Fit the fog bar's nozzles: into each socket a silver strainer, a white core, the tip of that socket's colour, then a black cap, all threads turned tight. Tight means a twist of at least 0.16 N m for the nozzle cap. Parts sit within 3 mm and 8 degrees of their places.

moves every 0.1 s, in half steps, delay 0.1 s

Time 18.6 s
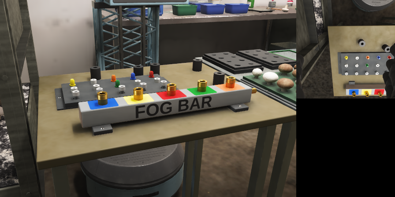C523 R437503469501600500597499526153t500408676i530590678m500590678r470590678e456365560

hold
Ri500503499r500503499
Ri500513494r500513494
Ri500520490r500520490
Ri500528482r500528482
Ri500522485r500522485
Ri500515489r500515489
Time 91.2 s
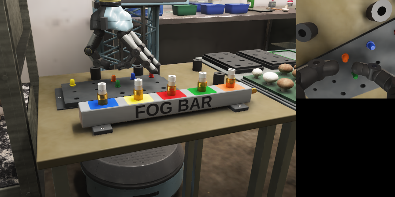C523 R477565448500600500598500478020t500477658i530623659m500520660r470624657e461395505

hold
R501510498
R501522498
R501532498
R501534496
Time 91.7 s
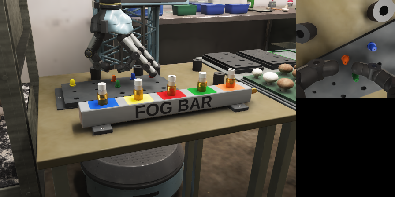C523 R477568448500600500598500478020t500477658i530623659m500520660r470624657e462396503

R501528498
R500522500t500502500i500502498m500498500
R500512500t500505500m500495500
R499506502t500505500m500495500
Rt500505500m500495500
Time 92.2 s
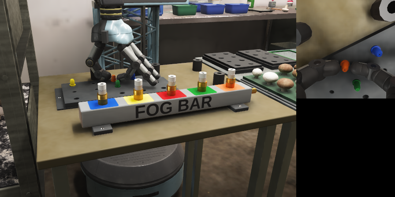C523 R477573448500600500598500478015t500479658i530622659m500518660r470624657e463401499

Rt500504500m500495500
Rm500495500
Rt500500499i500502498m500497498
Rt500501498i500498501m500495497r500496504
R500496500i500495504r500492507
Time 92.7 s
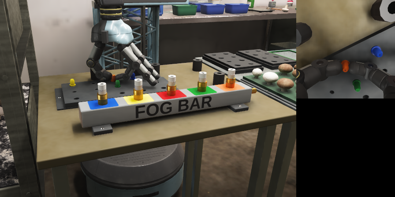C523 R477573448500600500598500478009t500482658i530621660m500514661r470624657e463401499

R500488500t500504498i500494505m500494497r500491507
R510474495i500496503r500492506
R531462486i500497502r500494505
R556452474r500492505
R576450466i500497502r500493505e533482510
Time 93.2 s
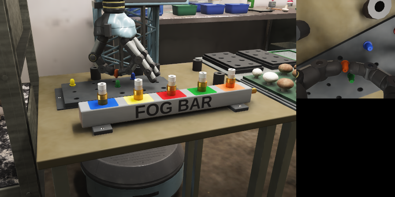C523 R481568446500600500598500478009t500482658i530612667m500514660r470613666e463398501

R589450460i500496503r500495503e541486504
R594452458r500495503e544490501
R597456457i500498501r500497501e548496498
R599460457i500501499r500497502e547500494
R598460455r500497501e546504491
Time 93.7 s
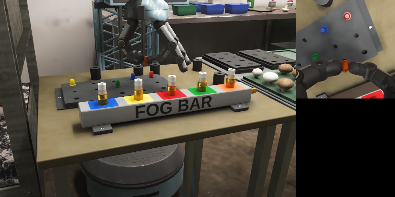C523 R504556436500600500598500478009t500482658i530608670m500514660r470604672e474395502

R599462456498498499500i500499501r500496502e547506489
R599464456e547512487
R599468456e548516486
R600470454i500502499e549520482
R602474454500500500500e553526479
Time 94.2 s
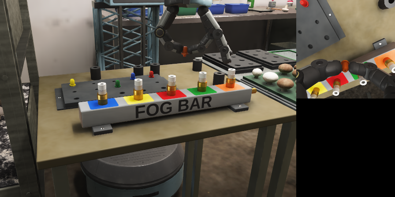C523 R529547425500600500598500479009t500482658i530608671m500514660r470601673e486397499

R602482454e554532475
R599494456e555538473
R580508463e546538474
R551520478e531532479
R521522490e514520486
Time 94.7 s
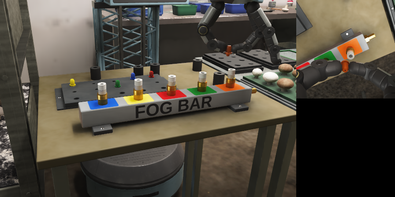C523 R552545415499600500598501479009t500482658i530608670m500514660r470601673e499405493

R505512498
hold
hold
hold
hold
R500508500499500497500
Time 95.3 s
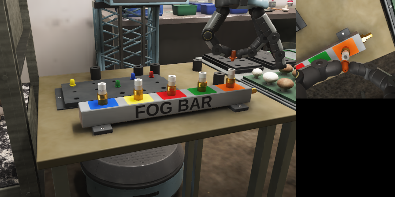C523 R554547414500600500598500479009t500482658i530608670m500514660r470601673e501408491

R500516500498500495500
R500522500
R501522503499500497500
R501520503
R499516502
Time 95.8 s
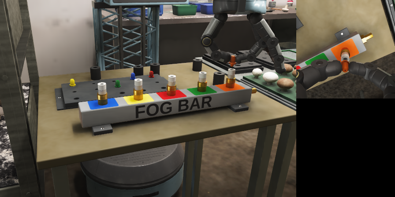C523 R554551414502600499598498479009t500482658i530608670m500514660r470601673e500409490

R500510500
R500508500t500502499m500495498
Rt500501499i500501500m500498499
R500504500t500499500m500501500
hold
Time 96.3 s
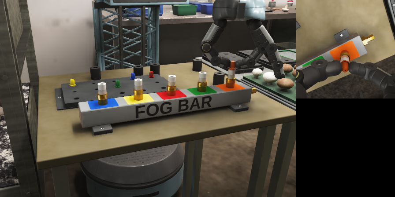C523 R554554414502600499598497479009t500482658i530609670m500514661r470601673e501411489

R500500500t500499500m500501500
Rt500498500i500498501m500502500
Rt500496500i500498502m500504500
R500500500t500495500i500498502m500505500
Rt500497500i500509494r500512493
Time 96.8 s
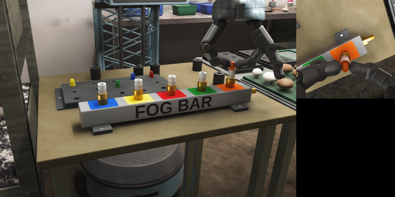C523 R554554414502600499598497479014t500480658i530607670m500517661r470601673e501411489

Rt500499500i500511492r500516490
R500490500i500512491m500501499r500517488
R500476500i500506495r500513490
R483460506i500505495r500509493
R454452515i500506495r500506495
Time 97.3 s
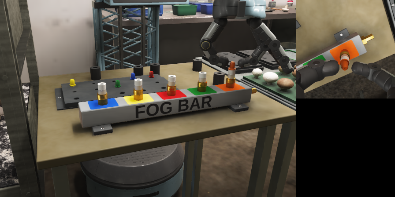C523 R554552414502600499598497479020t500477658i530619662m500520660r470618662e501410490

R423462523r500503497
R402484530502500501500
R394506534i500501499
R391516535502498501500
R391520535r500501500
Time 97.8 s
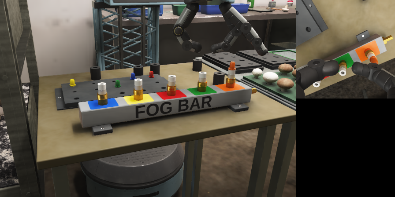C523 R535545420502600499598498479021t500477658i530624657m500521660r470624657e489400497

R391522535501500503500
R392526533501500503500
R395530532
R395532532501500503500
R395536532
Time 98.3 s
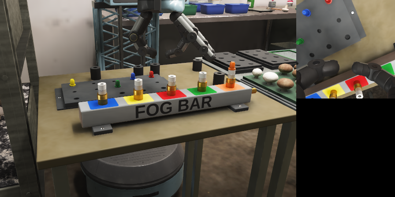C523 R508552428501600499598498480021t500477658i530625657m500521660r470625657e475396501

R401540532
R404544531
R425542524
R452536514
R481524506
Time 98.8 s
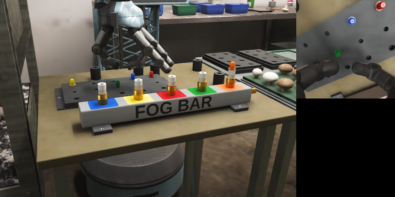C523 R483562436501600499598499480021t500477658i530625657m500521660r470625657e463398501

R493510502
hold
hold
hold
R500510500
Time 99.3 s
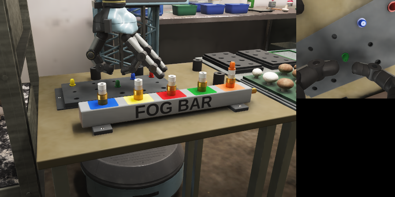C523 R481565436500600499598500480021t500477658i530625657m500521660r470625657e462399500

R501522498502498501500
R501532498
R501536498
R502530501
R502522501t500502500m500499500
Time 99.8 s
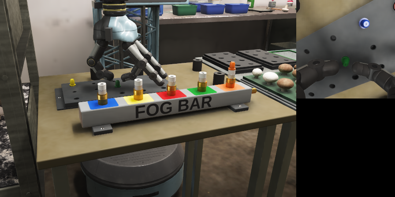C523 R481570436500600501598500481021t500477658i530625657m500521660r470625657e463403496

R502512501t500505500m500495500
R500506500
Rt500504500m500495500
Rt500504500m500495500
Rm500495500
